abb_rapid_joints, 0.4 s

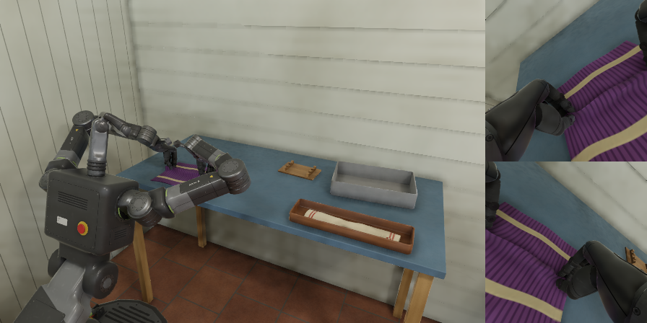R joints -36 124 73 121 79 -69 68, 541 -191 872, 3 9 -100, 100 3 3, 0, tips 17 30 124, 20 46 124, 4 45 124, -12 47 122, -28 49 109. L joints 139 22 -100 108 78 -74 90, 545 -9 873, 3 -9 -100, -100 4 -3, 0, tips 16 -35 124, 23 -50 125, 4 -50 124, -12 -46 122, -27 -49 109. Torso joints 88. Base. Camera -632 -945 1570, 82 39 -42, 43 -90 0
T_ROB_R: MoveAbsJ [-35.9,124.0,73.2,120.9,79.1,-69.4,68.2], vmax, fine, tool0;
T_ROB_R: g_MoveTo 0.4;
T_ROB_R: Set_thumb [16.6,29.7,124.3];
T_ROB_R: Set_index [20.3,45.5,124.0];
T_ROB_R: Set_middle [4.2,44.6,124.1];
T_ROB_R: Set_ring [-12.3,47.2,121.9];
T_ROB_R: Set_little [-28.0,49.2,109.3];
T_ROB_L: MoveAbsJ [139.3,21.6,-100.5,108.5,77.7,-74.2,90.0], vmax, fine, tool0;
T_ROB_L: g_MoveTo 0.0;
T_ROB_L: Set_thumb [15.8,-35.2,123.7];
T_ROB_L: Set_index [23.2,-49.9,125.4];
T_ROB_L: Set_middle [3.7,-49.9,123.7];
T_ROB_L: Set_ring [-12.5,-46.4,121.7];
T_ROB_L: Set_little [-27.2,-49.1,109.4];
Set_torso [88.0];
Set_base [0.0,0.0,0.0];

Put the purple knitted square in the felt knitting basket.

T_ROB_R: MoveAbsJ [-30.1,125.3,77.7,116.4,84.6,-73.3,64.1], vmax, fine, tool0;
T_ROB_R: g_MoveTo 0.0;
T_ROB_R: Set_thumb [16.7,47.6,119.3];
T_ROB_R: Set_index [20.0,38.5,120.2];
T_ROB_R: Set_middle [4.8,41.7,123.2];
T_ROB_R: Set_ring [-12.3,47.4,122.0];
T_ROB_R: Set_little [-27.9,49.1,109.4];
T_ROB_L: MoveAbsJ [145.9,21.5,-97.1,104.8,82.3,-77.0,85.2], vmax, fine, tool0;
T_ROB_L: Set_thumb [16.9,-50.7,117.8];
T_ROB_L: Set_index [20.3,-38.6,120.4];
T_ROB_L: Set_middle [4.1,-47.6,122.4];
T_ROB_L: Set_ring [-12.5,-46.5,121.8];
T_ROB_L: Set_little [-28.0,-49.5,109.3];
Set_base [0.0,-0.1,0.0];
